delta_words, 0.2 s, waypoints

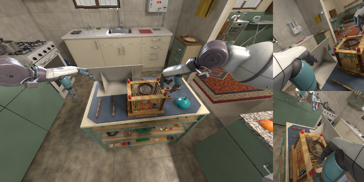R 179 372 385, 0 100 0, -84 0 55, 17, tips 22 32 153, 23 84 155, 9 55 92. L -297 350 377, 25 96 15, -46 25 -85, 119, tips 21 14 152, 30 -129 154, 5 -130 155. Base. Head -14 46. Camera 629, 0 72 70, 100 0 0

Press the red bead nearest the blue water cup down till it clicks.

R left 1 down 1 away 1 tipaway 0 open 1t500500500i500500500m500500500 L left 1t500499501i500501500m500500500 B500500500
